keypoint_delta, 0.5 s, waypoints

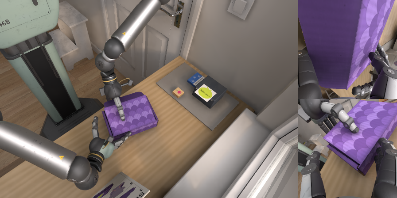R -123 757 356, 21 34 92, 86 38 -34, 126, tips 0 -75 145, 23 76 146, 0 75 146, -23 74 147. L -99 766 444, 22 85 -48, 36 -53 -77, 100, tips 0 60 145, 23 -58 146, 0 -58 146, -23 -58 146. Base. Camera 1608, 4 83 56, 100 -5 0

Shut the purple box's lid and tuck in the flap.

R501501502501500498494497503t500500500i500496502m500497501r500497501 L507489486496516511495499510t500499500i500501501m500501501r500503501 B500500500
